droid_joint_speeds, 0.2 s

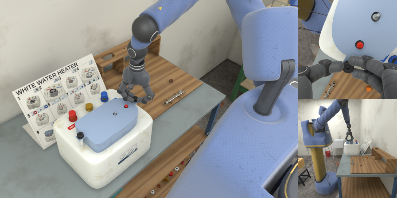R joints 121 26 -111 130 -67 16 164, 552 -50 261, 0 0 -100, 88 47 0, 12, tips 0 -19 158, 15 11 158, -15 20 161. Torso joints 706. Base. Camera -84 528 1113, 50 -52 -70, -67 -74 7

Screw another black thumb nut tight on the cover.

[0.00, 0.00, 0.01, 0.02, 0.01, -0.02, 0.02, 1.00, 0.000, 0.000, 0.000, 0.000, 0.000, 0.000, 0.000, 0.000, 0.000, 0.000, 0.000, 0.000, 0.00]
